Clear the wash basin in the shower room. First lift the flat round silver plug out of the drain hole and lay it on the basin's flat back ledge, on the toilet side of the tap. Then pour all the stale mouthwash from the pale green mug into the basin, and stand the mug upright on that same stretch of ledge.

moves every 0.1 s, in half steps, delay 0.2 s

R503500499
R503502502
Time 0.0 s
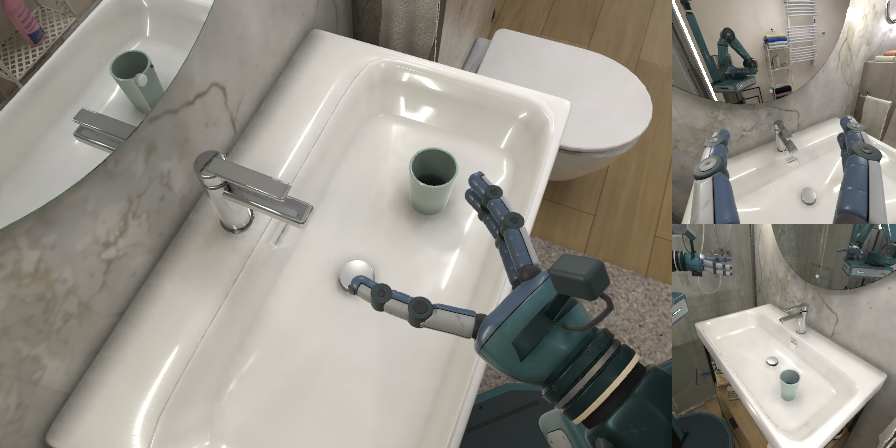C562 R509590294434507575575507566106t500437622i510562623m490562623e562534271

R506508506494504501500
R509520515483510504500
R514534523472518507500
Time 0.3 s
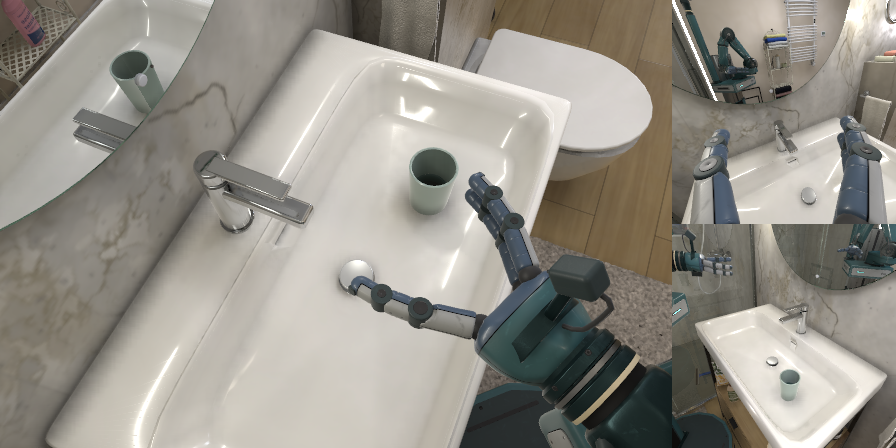C562 R510591294434508575576508565106t500437622i510562623m490562623e562534271

R523550528461526509500
R529564532452534513500
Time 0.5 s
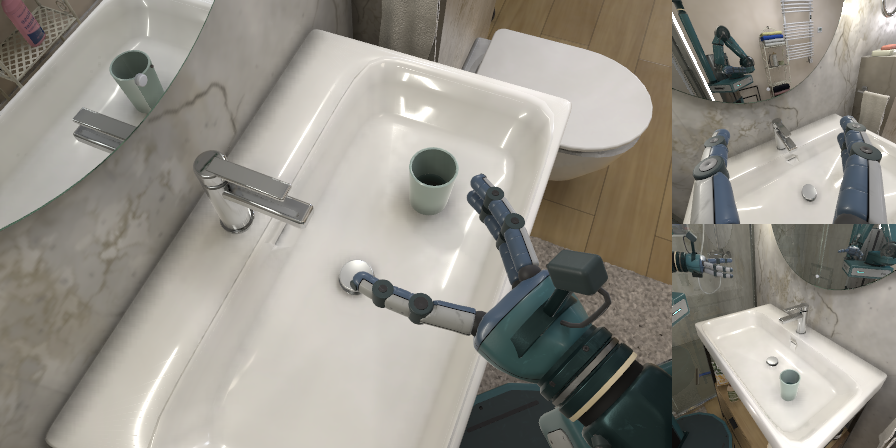C562 R510593296437512577578514561106t500437622i510562623m490562623e561535271

R538574533445544520500
R547584531437556527500
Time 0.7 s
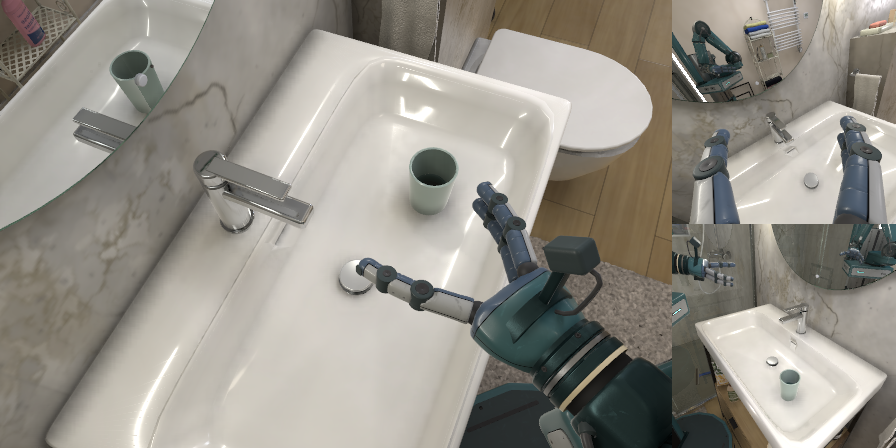C562 R513599299445521581583526550106t500437622i510562623m490562623e560535271

R551592524431566535500
R554598515427578542500
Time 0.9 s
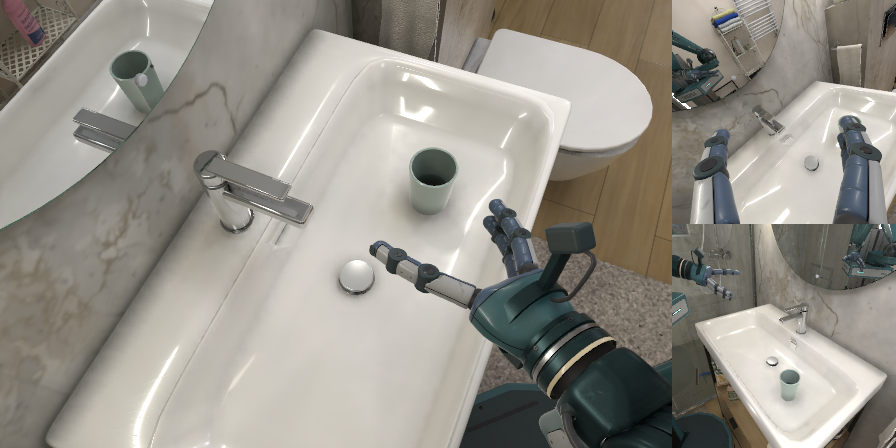C562 R517608303457534584587541527106t500437622i510562623m490562623e559537272

R556602501426592548500
R551600487429606555500
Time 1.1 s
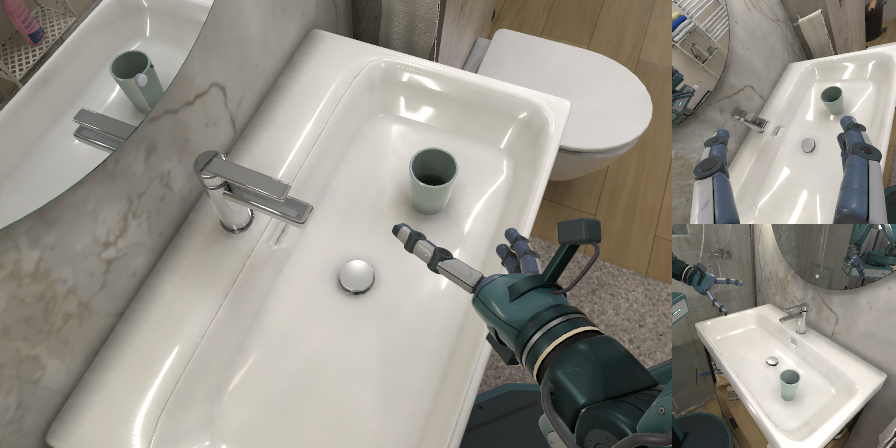C562 R525622305477555580579559482106t500436622i510562623m490562623e558538274

R538594472431618558500e478514529
R520586463433628562500
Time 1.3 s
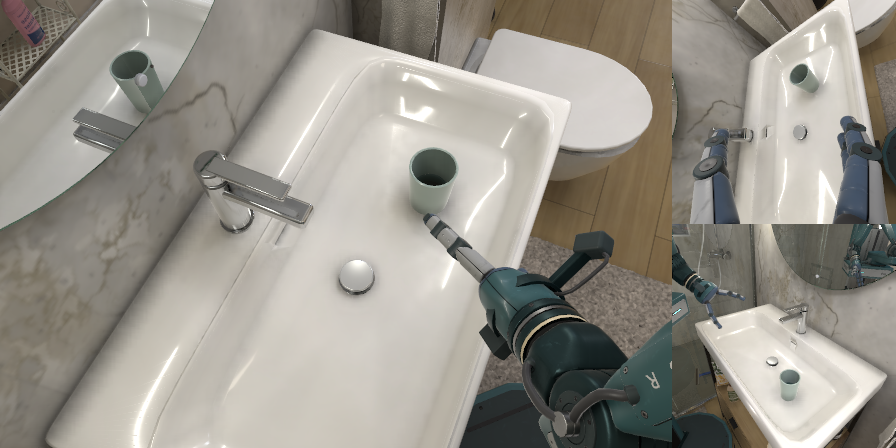C562 R529630304489568572560562450106t500436622i510562623m490562623e556540276

R497576458437638564500
R476564462441646565500
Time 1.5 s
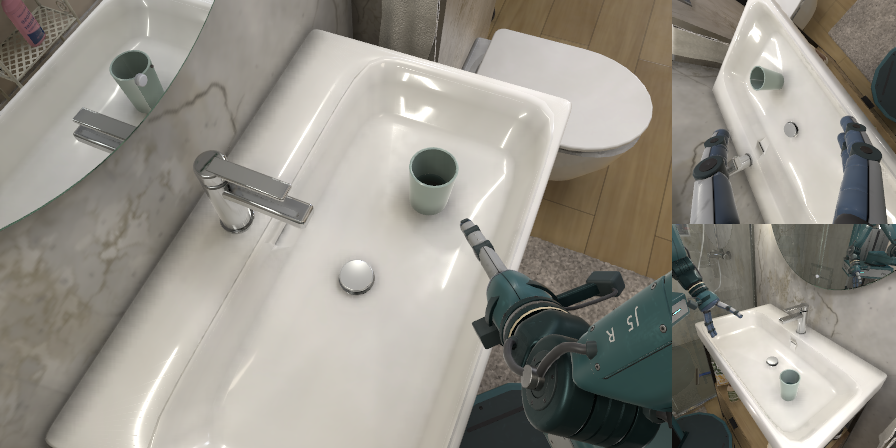C562 R533643299503586551503551414106t500436622i510563623m490562623e554542280

R456548473445650562500e492520544
R438534485444652560500e492518547
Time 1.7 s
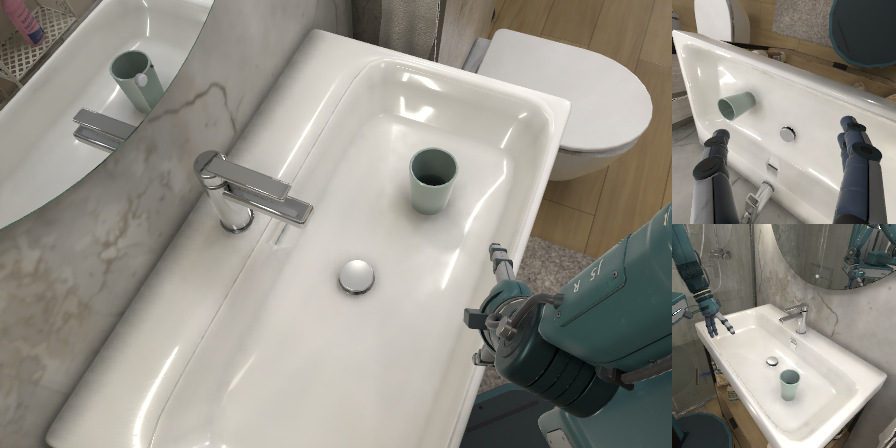C562 R530650294502596529447526420106t500436622i510563623m490562623e554544284

R425522503445652558500e498520546
R419508525446650556500
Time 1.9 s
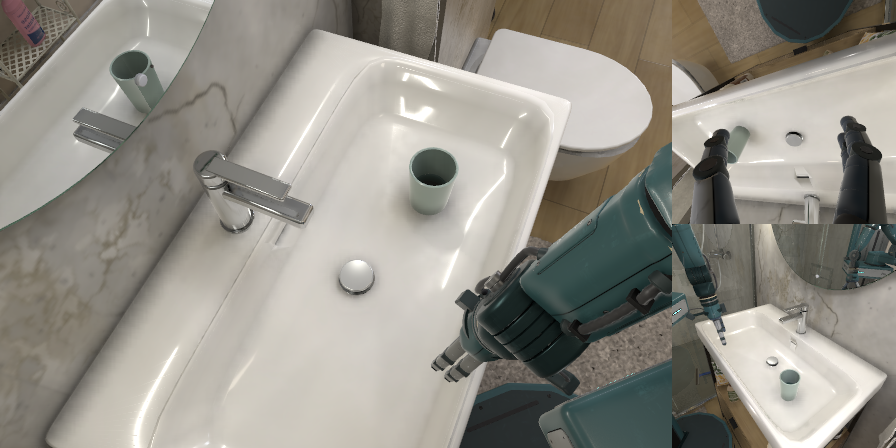C562 R526653293495599516415504447106t500436622i510563623m490562623e553546289

R420496542448644557500e510524537
R427486558451636557500e514526530
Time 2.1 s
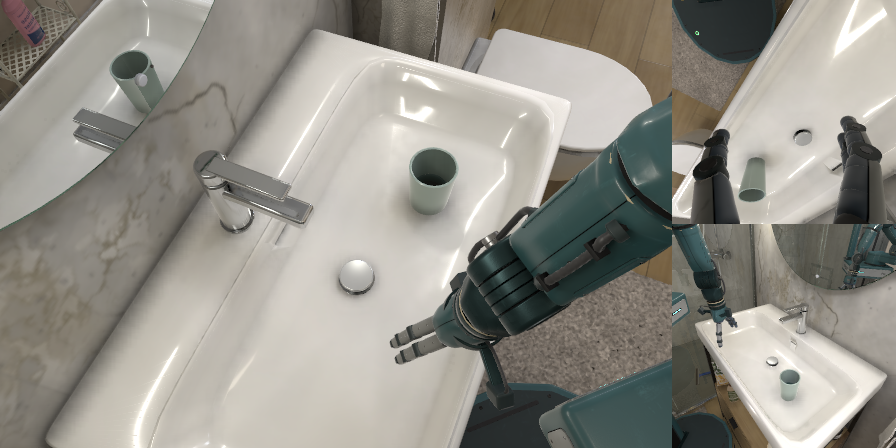C562 R517655293480598503402480502106t500436622i510563623m490562623e553548293

R441480569454626556500e517524522
R456476579459614555500
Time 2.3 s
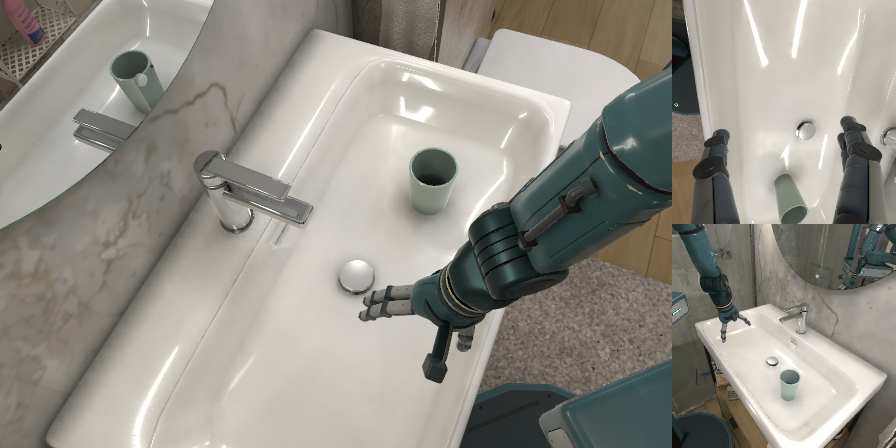C562 R506654301456590502432465565106t500436622i510563623m490562623e555551297

R473474582466602552500
R489476578473586547500
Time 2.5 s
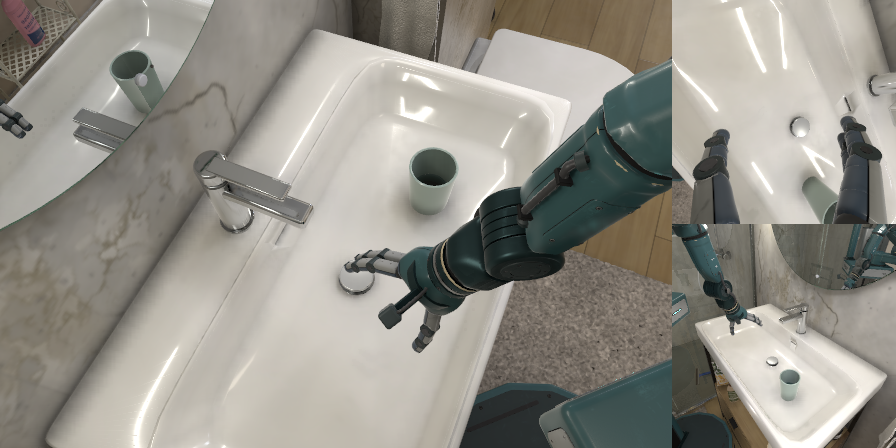C562 R501652307445583509463467587106t500436622i510563623m490562623e556553299

R501480567480570540500
R507482554486554531500
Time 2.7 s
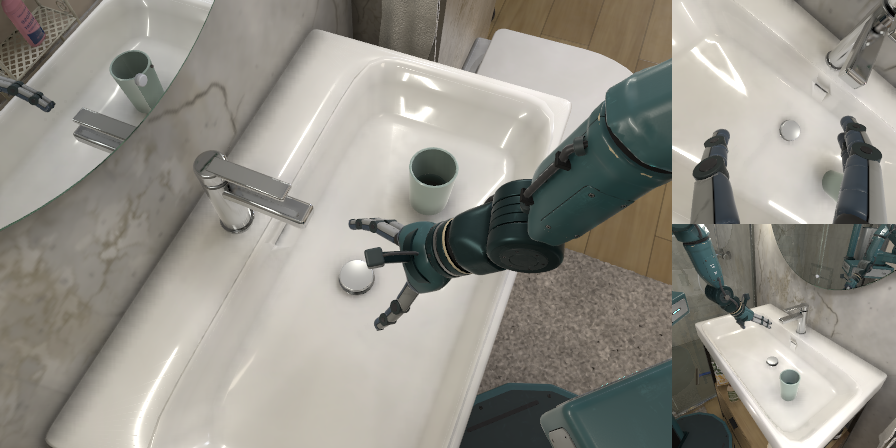C562 R498649316436574521502475597106t500436622i510563623m490562623e557555300

R509486539491538523500
R508492521496522514500
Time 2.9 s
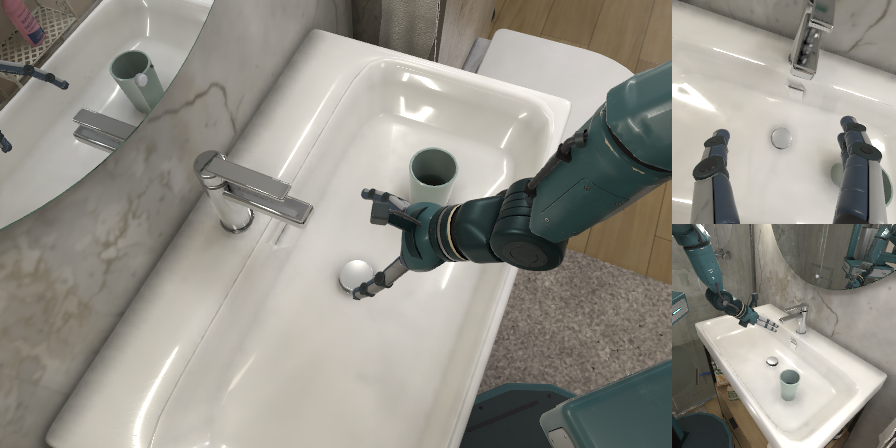C562 R499646325432565534533485593106t500436622i510563623m490562623e558556300

R505498508499510506500
hold
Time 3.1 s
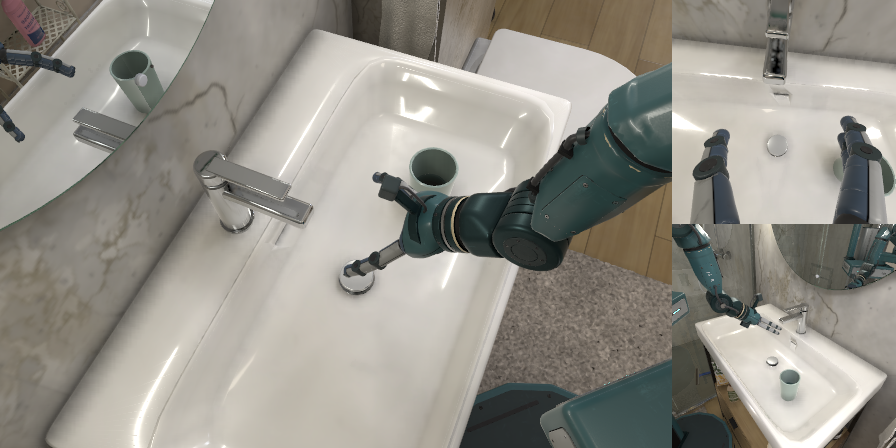C562 R499645328432562539542489590106t500436622i510563623m490562623e558556300

hold
R503500499
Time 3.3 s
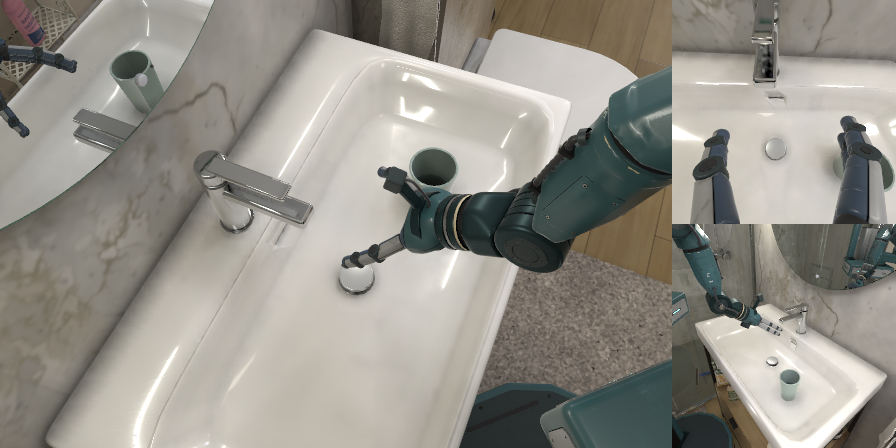C562 R499645328432562540543490590106t500436622i510563623m490562623e558557300

Rt500502500i500498500m500498500
R501516498t500511500i500489500m500489500
R498536499t500512500i500488500m500488500
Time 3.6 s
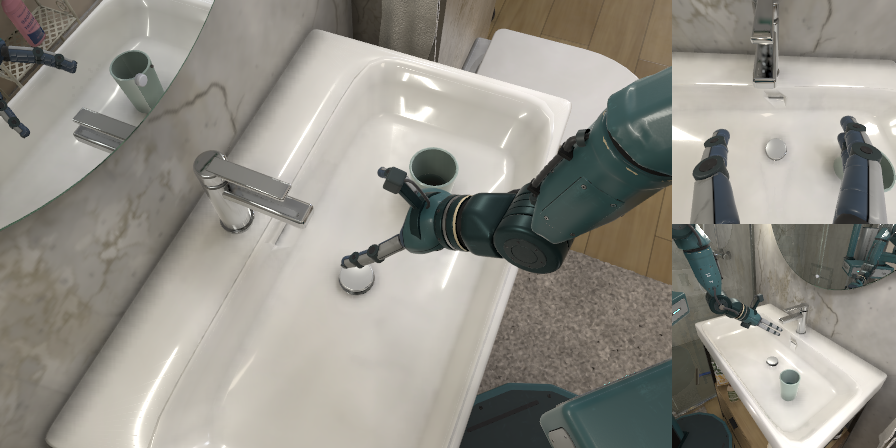C562 R499646328432562540543489590106t500437622i510562623m490562623e558557300

R496558500t500511499i500489499m500489499
R493576500t500508499i500490499m500490499
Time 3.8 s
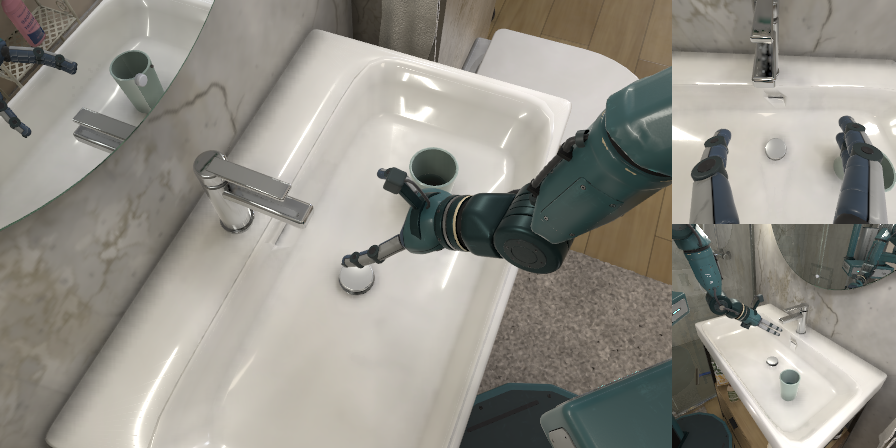C562 R499648328432562540543489590098t500443623i510556624m490556624e556560301

R491584499t500506500i500496500m500496500
R491586499t500506500i500495500m500495500
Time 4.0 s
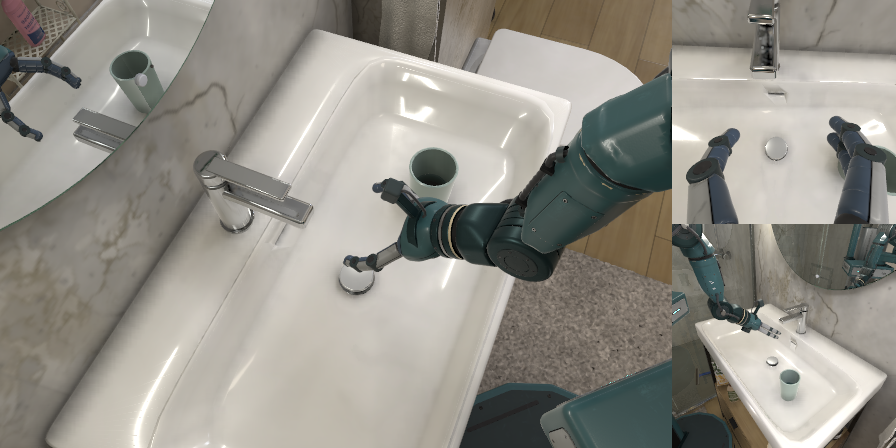C562 R498655328432562540543489590085t500450622i510549623m490549623e552567302

R494586499t500502500i500498500m500498500
R494584499t500502501i500492500m500492500
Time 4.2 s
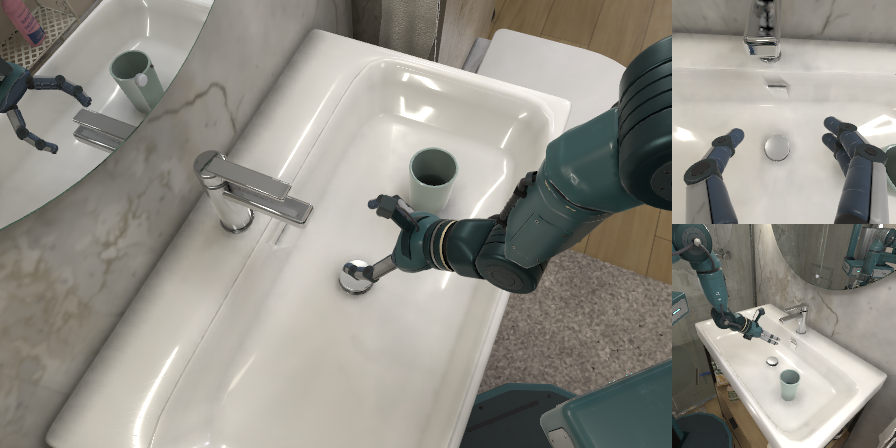C562 R497667328432562540543489590077t500454622i510545623m490545623e548576303

R490578501t500501500i500498500m500498500
R489574503t500502500i500497500m500497500
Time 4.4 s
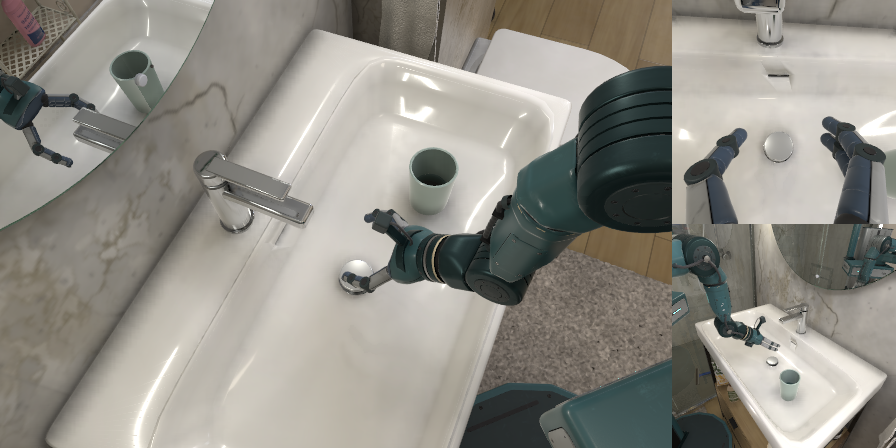C562 R496674328432562540543489590074t500455622i510544623m490544623e546584303

R492566502t500511500i500492500m500492500
R494556501t500501500i500501500m500501500e501558503
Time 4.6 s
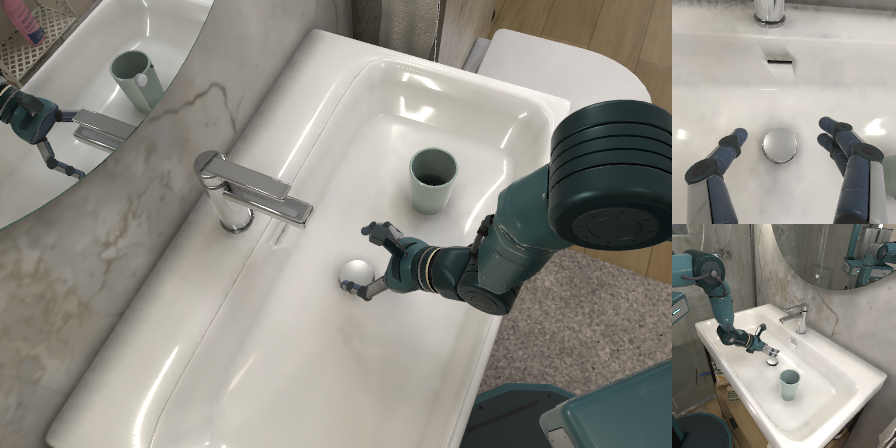C562 R495682329432562540543489590070t500456623i510541623m490541623e544593304

R497544501
R502534501
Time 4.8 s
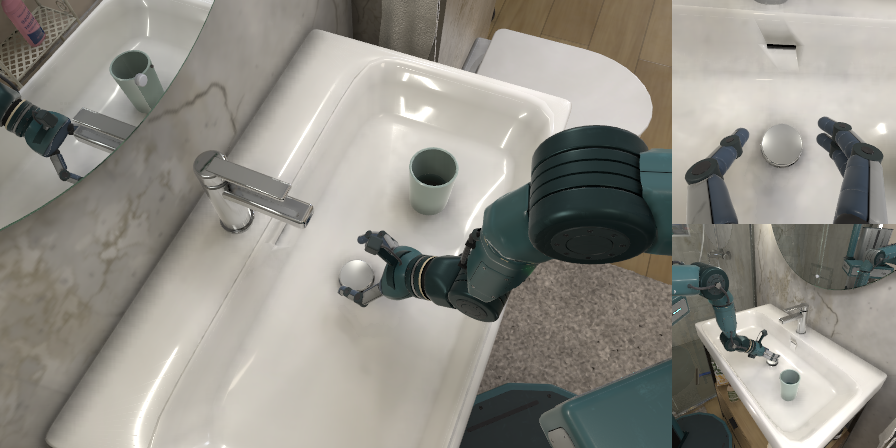C562 R493689329432562540543489590062t500461623i510537623m490537623e544599304

R503518499
R503506499
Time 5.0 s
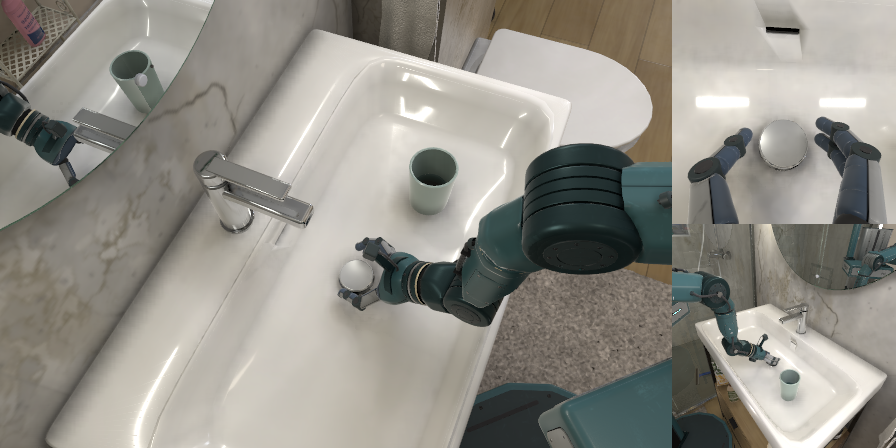C562 R493694329432562540543489590067t500459623i510540623m490540623e544603304

hold
Rt500502500i500497500m500497500
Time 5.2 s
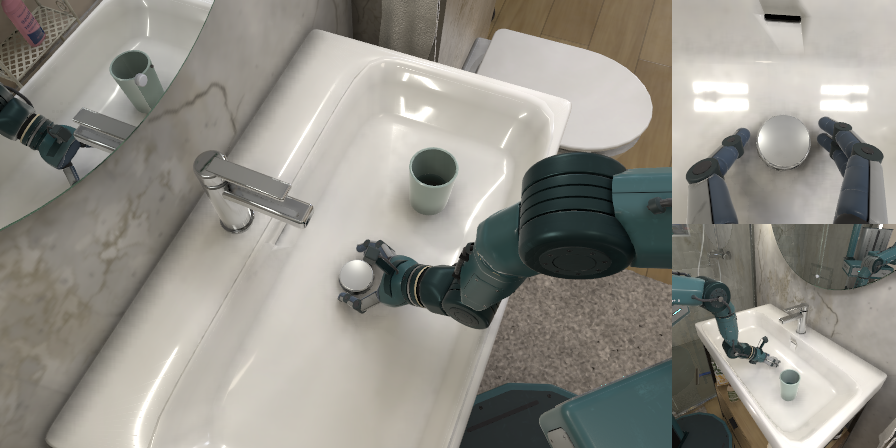C562 R493695329432562540543489590069t500458623i510541623m490541623e544604304

Rt500511500i500489500m500489500
Rt500511500i500488500m500488500
Rt500509500i500488500m500488500
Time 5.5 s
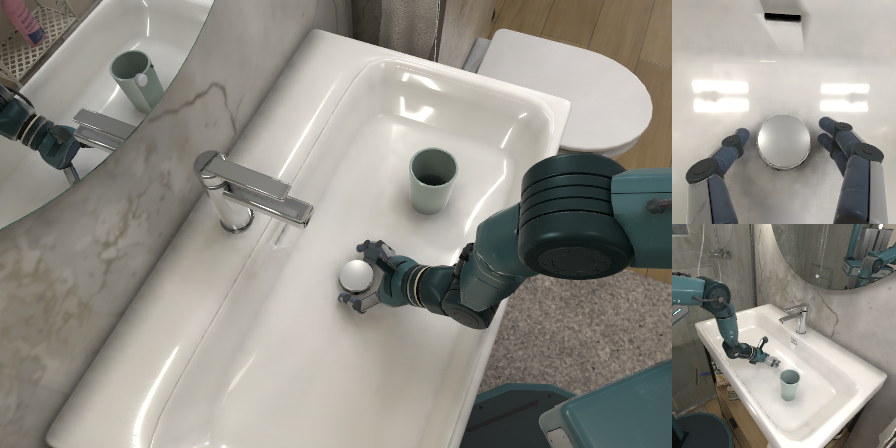C562 R493695329432562540543489590067t500458623i510540623m490540623e544604304

Rt500506500i500495500m500499500
Rt500498500i500495500m500501500
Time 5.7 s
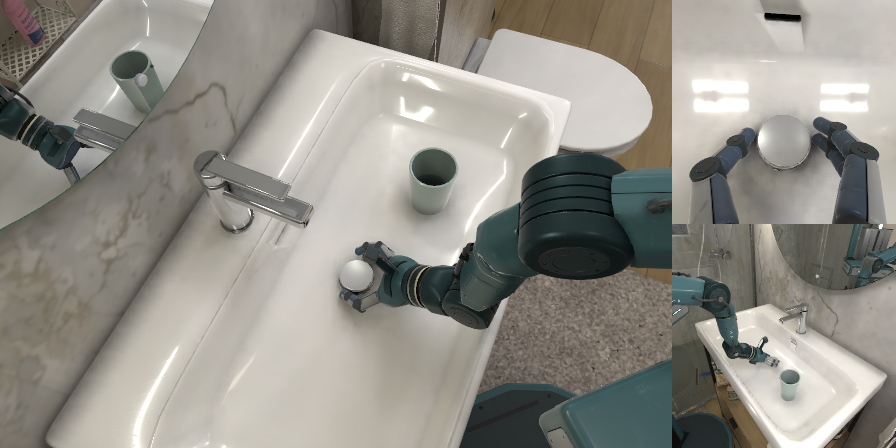C562 R493695329432562540543489590050t500466623i510530623m490532623e544604304

Rt500506498i500496499m500494499
Rt500515497i500490498m500486498
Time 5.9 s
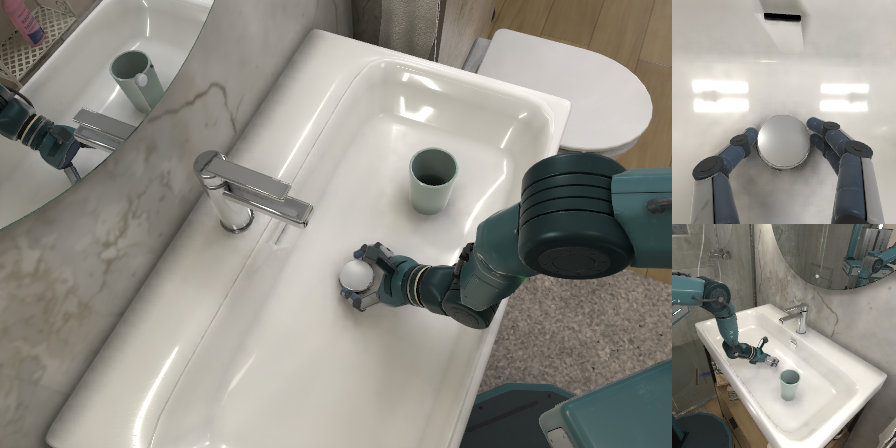C562 R493695329432562540543489590049t500467623i510528623m490533623e544604304

Rt500523494i500485496m500480496
Rt500522494m500480496
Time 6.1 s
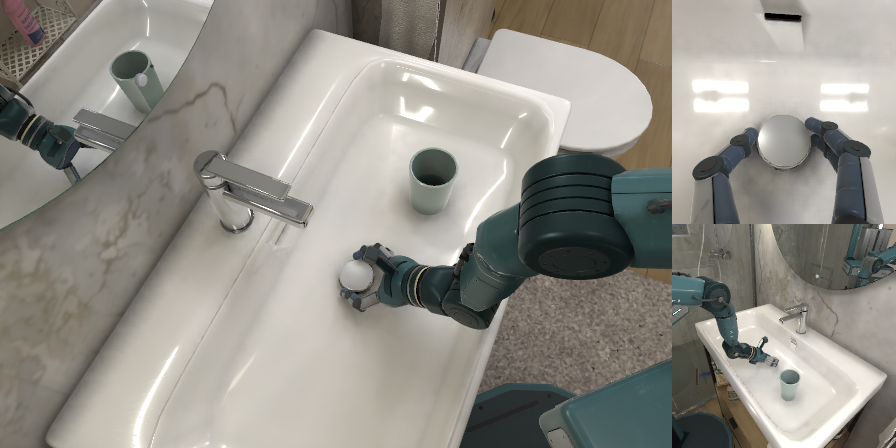C562 R493695329432562540543489590046t500468622i510524622m490532623e544604304

Rt500524493i500489497m500476495
hold
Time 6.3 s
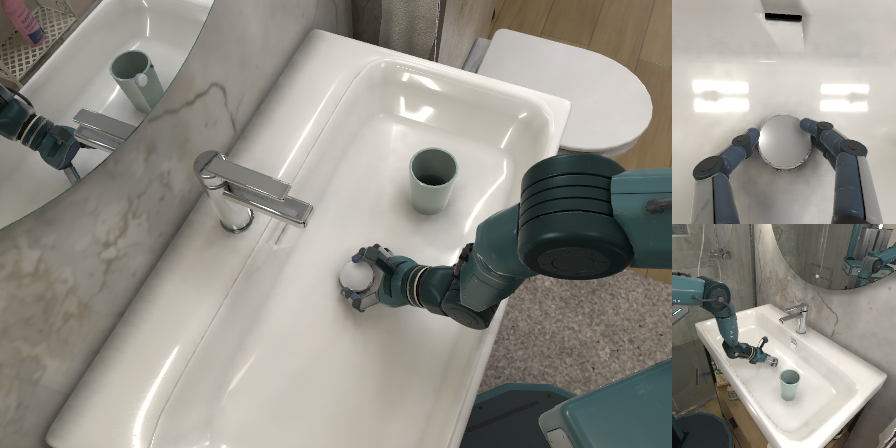C562 R493695329432562540543489590041t500470622i510517621m490533623e544604304

Rt500522494
Rt500519495i500500501m500478496
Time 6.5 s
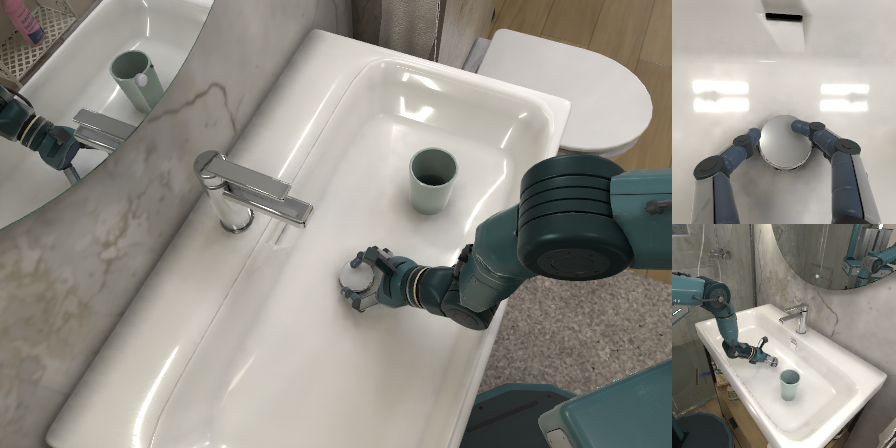C562 R493695329432562540543489590036t500471622i510510619m490533623e544604304

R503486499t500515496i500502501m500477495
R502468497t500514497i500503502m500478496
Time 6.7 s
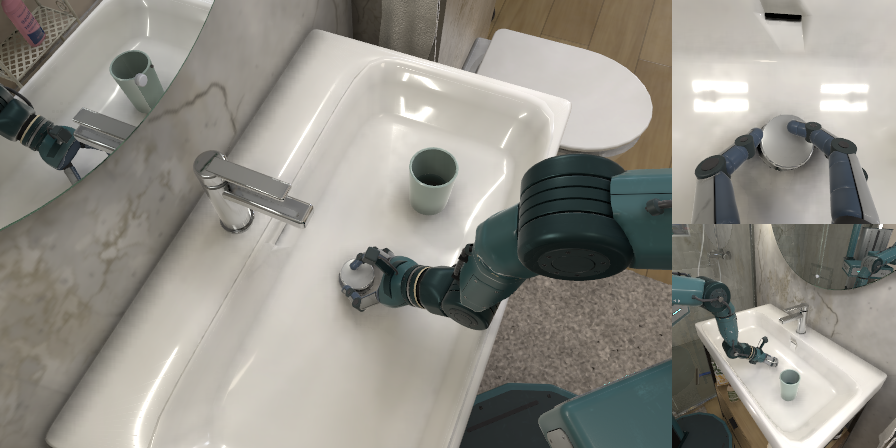C562 R493695329432562540543489590035t500473622i510509619m490535624e544604304

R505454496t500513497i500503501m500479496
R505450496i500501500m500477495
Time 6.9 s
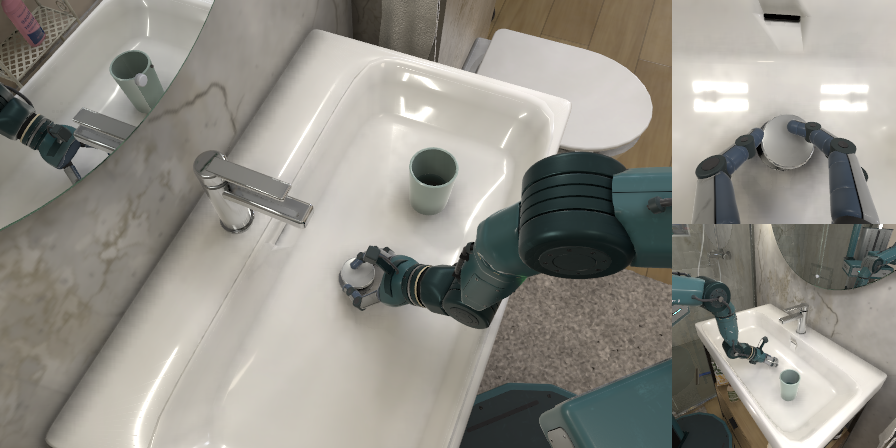C562 R493693329432562540543489590035t500473622i510510619m490535624e544601304

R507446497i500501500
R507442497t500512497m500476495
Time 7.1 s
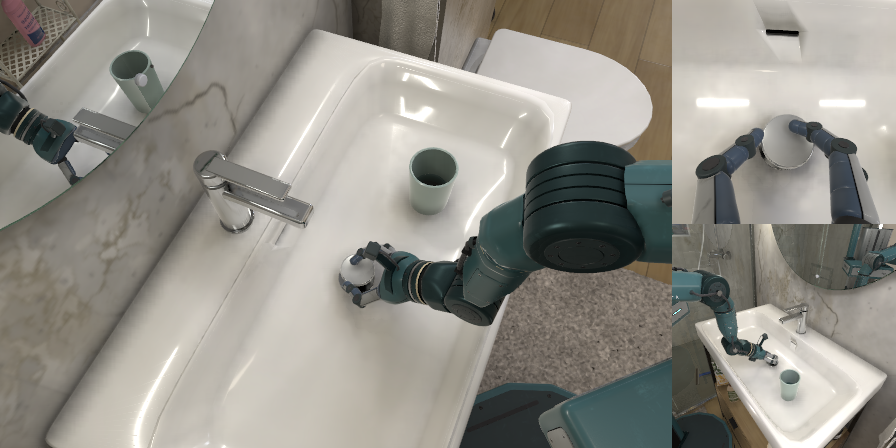C562 R494688329432562540543489590036t500473622i510512620m490535624e544595304

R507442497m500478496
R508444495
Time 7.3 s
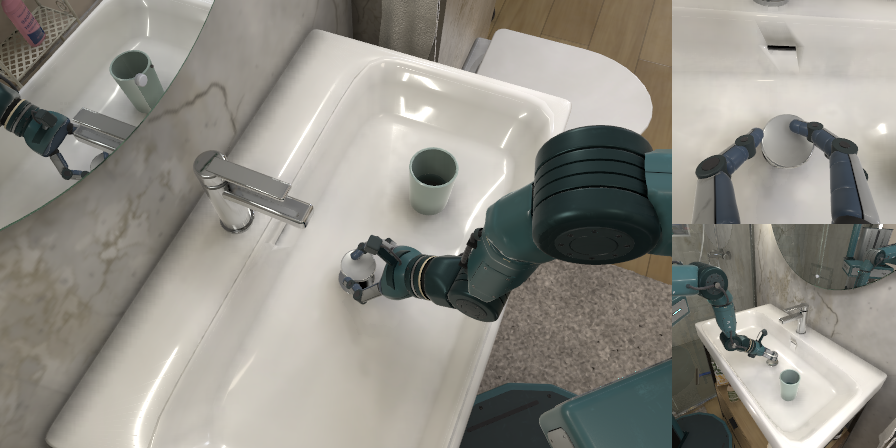C562 R494681328432562540543489590036t500472622i510512620m490534624e545589303

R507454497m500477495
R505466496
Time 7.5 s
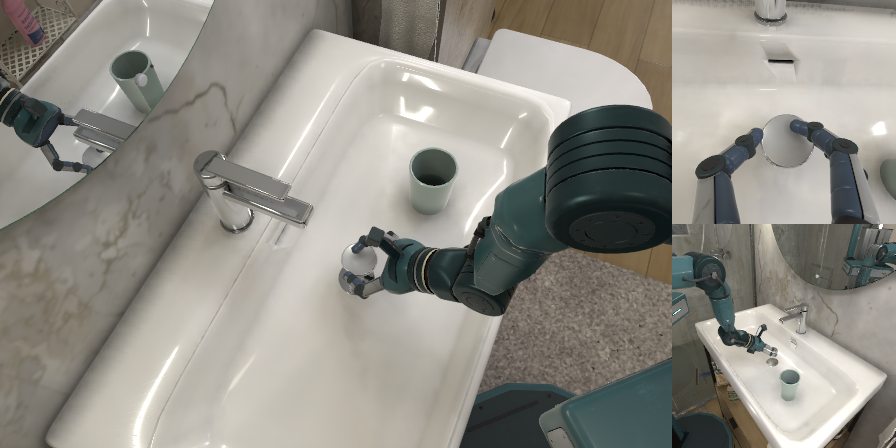C562 R495675328432562540543489590037t500472622i510512620m490534624e546583303

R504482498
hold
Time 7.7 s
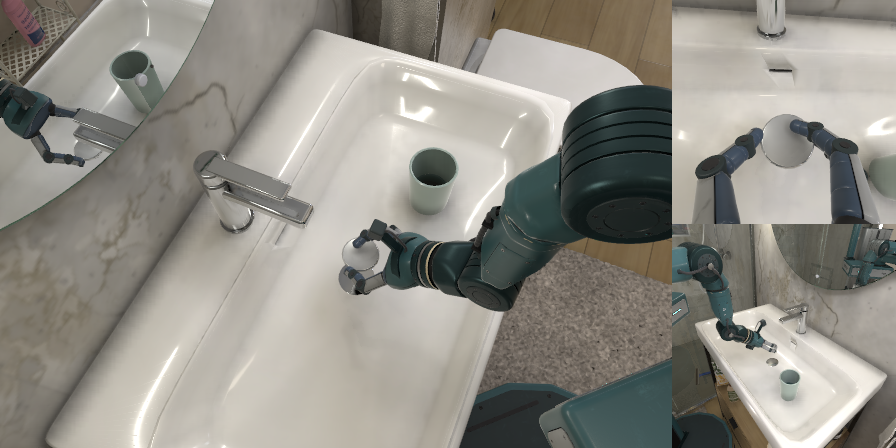C562 R495671328432562540543489590037t500472622i510512620m490534623e547580302

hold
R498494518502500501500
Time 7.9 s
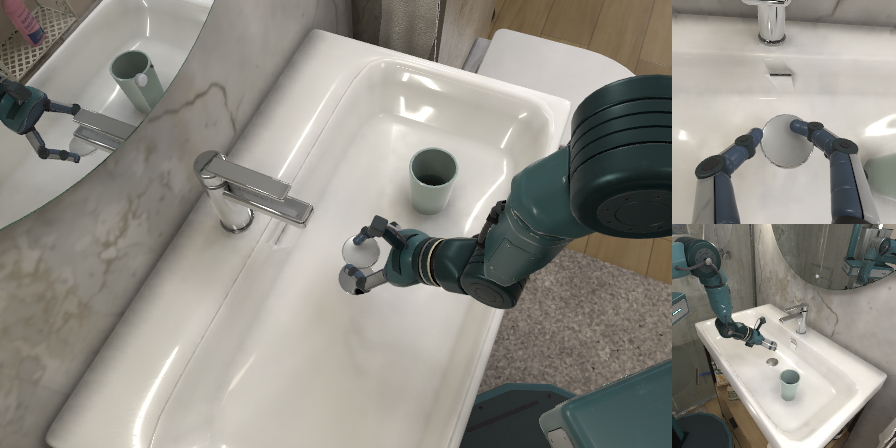C562 R495670328432562540543489590037t500472622i510512620m490534623e547579302

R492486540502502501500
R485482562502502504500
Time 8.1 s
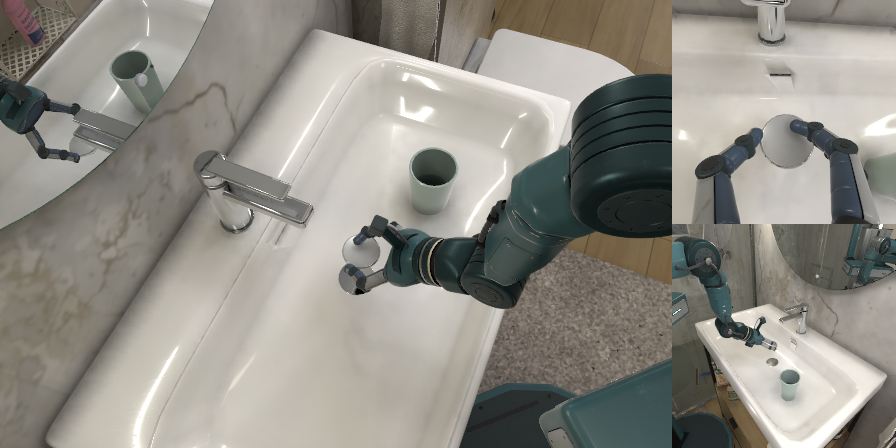C562 R495670329432562540543489590037t500472622i510512620m490534623e547579303

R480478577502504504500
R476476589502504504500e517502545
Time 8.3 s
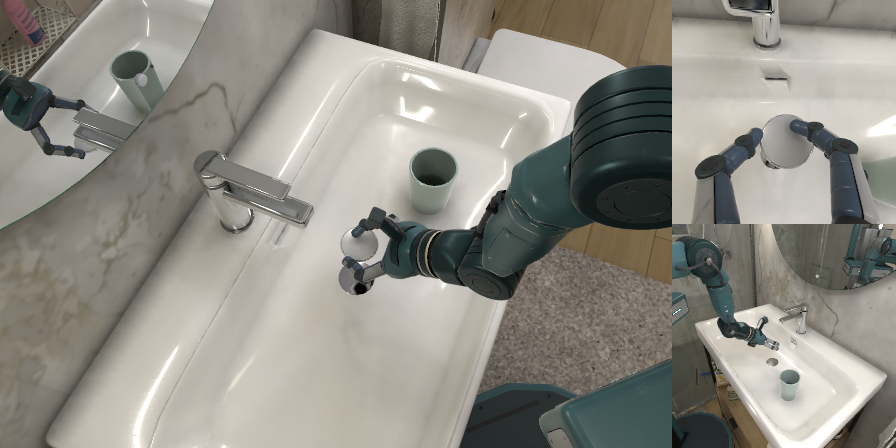C562 R494668333432561541544489589037t500472622i510512620m490534623e548579307

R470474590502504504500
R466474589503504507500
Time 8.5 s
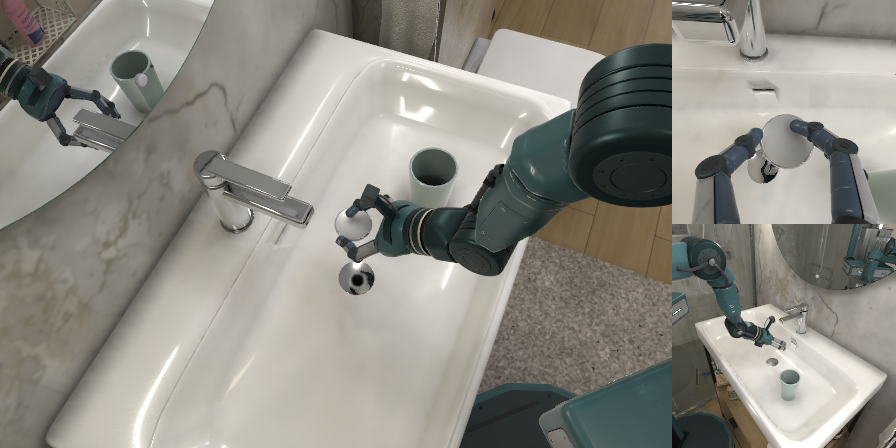C562 R490666345432560543545489588037t500472622i510512620m490534623e550579312

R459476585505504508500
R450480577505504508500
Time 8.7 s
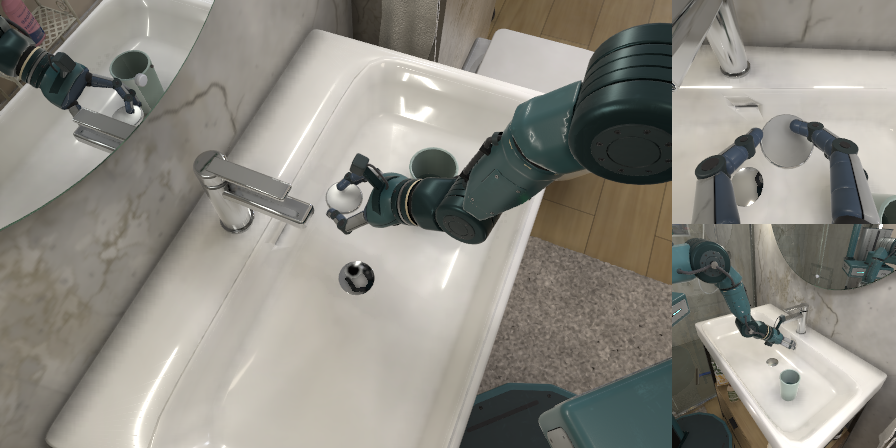C562 R487663355431558544547489588037t500472622i510512620m490534623e550580317

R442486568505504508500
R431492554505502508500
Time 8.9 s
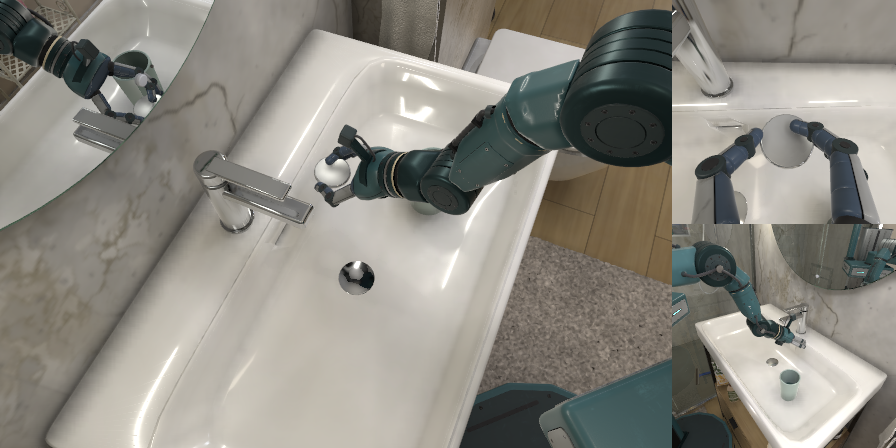C562 R483661362431556546548489587037t500472622i510512620m490534623e549582321

R425500541505502508500
R430514530505502508500
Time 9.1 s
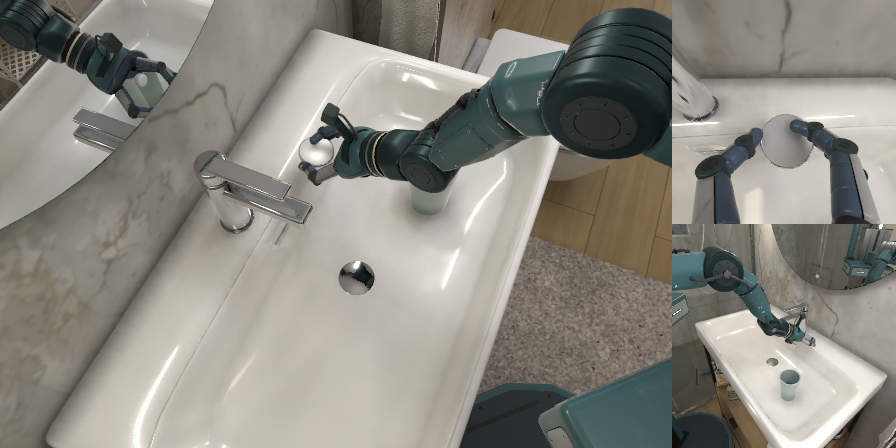C562 R474660370430553547549488586037t500472622i510512620m490534623e546586324

R442528521506502506500
R468538511
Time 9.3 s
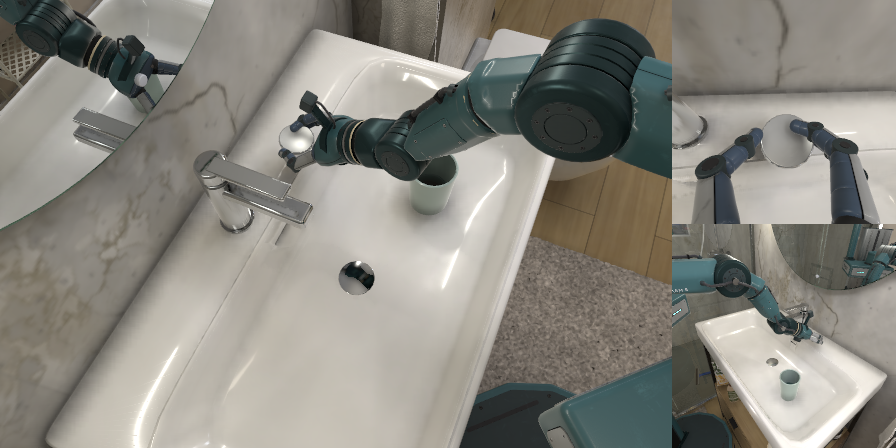C562 R468661373429551548550488586037t500472622i510512620m490534623e541591325

R492544502
R504538498
